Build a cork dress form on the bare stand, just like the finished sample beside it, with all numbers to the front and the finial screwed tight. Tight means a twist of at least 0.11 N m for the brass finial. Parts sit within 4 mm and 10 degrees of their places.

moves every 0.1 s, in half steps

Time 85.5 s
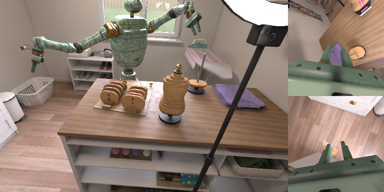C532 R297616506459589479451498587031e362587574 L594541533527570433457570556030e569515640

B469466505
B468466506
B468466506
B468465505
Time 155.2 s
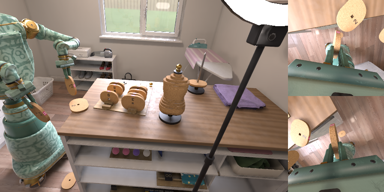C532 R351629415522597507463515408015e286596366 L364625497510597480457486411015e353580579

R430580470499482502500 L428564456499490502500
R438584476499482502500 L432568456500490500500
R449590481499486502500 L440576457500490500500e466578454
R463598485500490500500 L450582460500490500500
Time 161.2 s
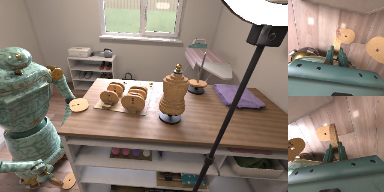C532 R334799407513598512484514402015e281694374 L341796470509598485484486402015e338698537

R503540499e506540487 L503540499e504542500
R503538499499500497500e506540487 L503538499e504542502
R503534499e505538485 L502534501e505540504
R500526500e501536483 L502528501501500498500e506540507
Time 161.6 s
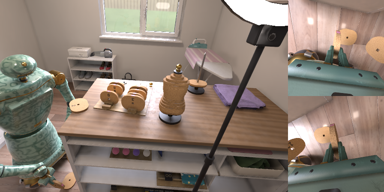C532 R334807407514598512484514402015e282702371 L342804470509598485484486402015e339707537

R500520500e502530486 L503522499e504532506
R503514499e504518491 L503514499499500497500e501520503
Re506506496
L498502499
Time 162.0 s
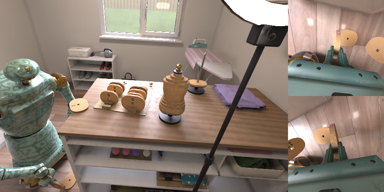C532 R335809407514598512484514402015e283707369 L342806469510598484484486402015e340712538

R500500500
hold
hold
R501524503500498500500 L502524501501500503500
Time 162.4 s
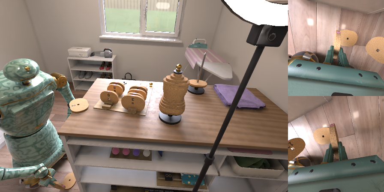C532 R335809407514598512484514402015e283706369 L342807469510598484484486402015e340712538

R502548505 L504548500501502507500
R506562507500496500500 L506560501500504509500
R506562507 L506560501500504509500
R505556509498496499500 L503556497
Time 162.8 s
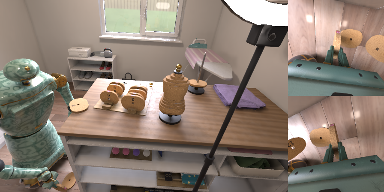C532 R336823408514598512487514402015e291710377 L344820469504599485483486403015e343713529

R502546510 L502546495501500503500
R502536510 L500536491501500503500
R501526512500500500500 L499526488
R503514512 L497512488
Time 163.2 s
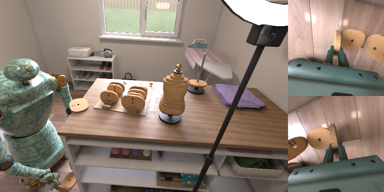C532 R336830411514598512488514402015e297712386 L344827467502599485483486403015e343715519

R502504514 L498502486
R501500516 L496498485
R501498516 L496498485
R503498517 L498500486
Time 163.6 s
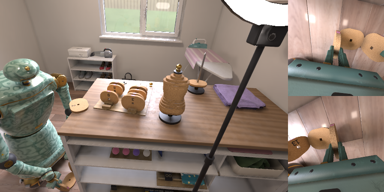C532 R337830413514598511488513402015e299713389 L343827464503599486483487402015e342715516

R502498519 L498498481
R501498516 L498498486
hold
hold
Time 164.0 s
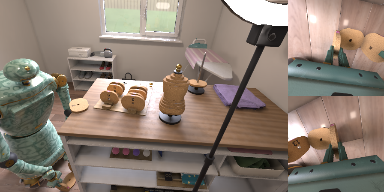C532 R337830414513599509488511401015e299713391 L343827463503599488483488402015e342715513

R499484511 L499484493
R499468511 L499468493
R500454509 L499454493
R501444507 L501446494
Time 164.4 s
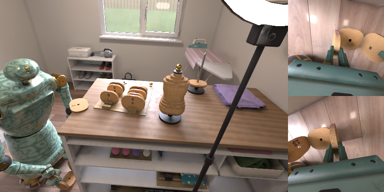C532 R337824415514599509488511401015e294712385 L343821463503599488483489402015e342715519

R502436505 L502438492
R502432505 L503434493
R504430506 L503430493
R502430505 L501428494
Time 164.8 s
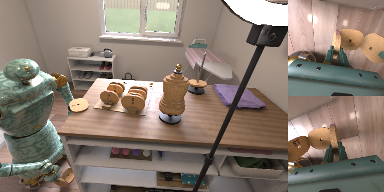C532 R338810414514599509488511401015e287710376 L344807463503599488483489402016e343713529

R502430505 L502430492
R502430505 L503432493
R504434506 L501434494
R501442507 L501440494
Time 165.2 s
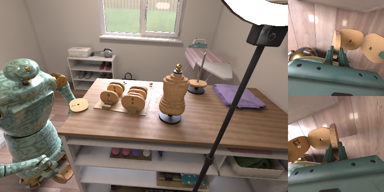C532 R339796414514599509488511401015e283706369 L345793462503599488483489402016e343712535

R501462507 L501462494
R499484506507498499500 L499484493
hold
hold
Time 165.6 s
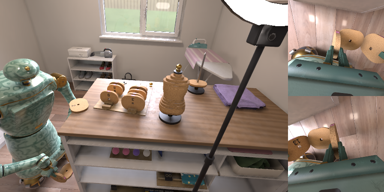C532 R339793414514599510488511401015e282705367 L345790462503599488483489402016e343712537

hold
R501494507 L499492493
R501486507e499486497 L499484493494500499500e501486507
R501476507e501474498 L499476493e501476507
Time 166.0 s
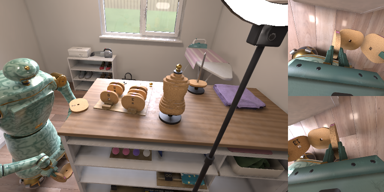C532 R339791414514599510488511401015e282704367 L345788462504599488483489402016e343711537

R501466507e502464496 L499468493e502466505
R501462507e502458496 L499460493493500501500e501460507
R499454506505500498500e502452496 L499452493e499454506
R498446508e500448496 L498446495e498452508
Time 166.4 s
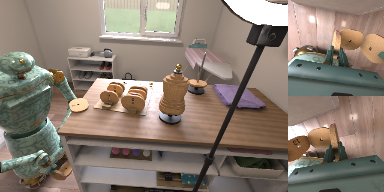C532 R340782414515598509488511401015e283696367 L346780462504599488483489402016e343703537

R500440509e499446493 L498440495e500452509
R498448508e500450496 L496448494e500454509
R499456506e501452498 L496454494493502501500e499454506
R499458506e500452500 L496456494e499454506
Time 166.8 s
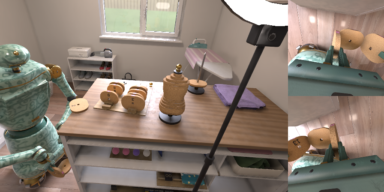C532 R340772413515598509488511401015e283686366 L346769462504599488482488402016e342694537

R498454508e499452502 L496454494e500454504
R498454510e497450501 L496454494e498454504
R498456508e499452502 L496456494e498452504
R498456508e497452501 L496454494e498454505
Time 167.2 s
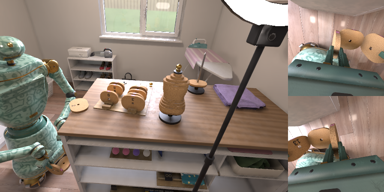C532 R340763413515598509488511401015e283675367 L346760462504599488482488402016e342684537

R498456508e497452501 L498454495e498454505
R499456511e498452504 L496456494e498454504
R500458509e498452504 L496458494e498454504
R498456508e497452501 L496454494e498454504
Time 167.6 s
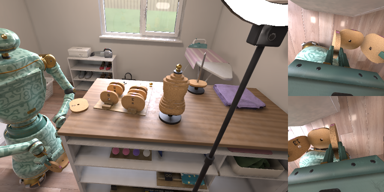C532 R340754413515598509488511401015e283666369 L346751462504599488482489402016e341674537

R498456508e497452501 L496454494e498454505
R498456508e497452503 L496456494e498454504
R498458508e498452504 L496458494e498454504
R498456510e497452503 L495456496e498452505
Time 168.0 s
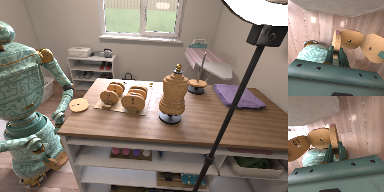C532 R340745413515598509488511401015e282656370 L346743462504599488482489402016e341665537

R498456508e498452504 L495456496e498452505
R498456508e498452504 L496456494e498452504
R498456508e498452504 L496454494e498452504
R499458511e498454505 L496456494e497454503
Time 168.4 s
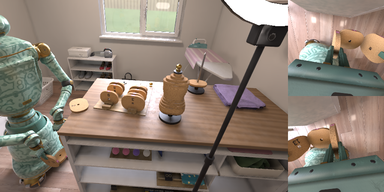C532 R340736413515599509488511401015e282646371 L346734462504599488482488402016e340655536

R500458509e498454505 L495458496e497454503
R498456510e498452504 L495456496e496454505
R497454507e497450503 L496454494e498452505
R498456508e498452505 L496456494e497452503
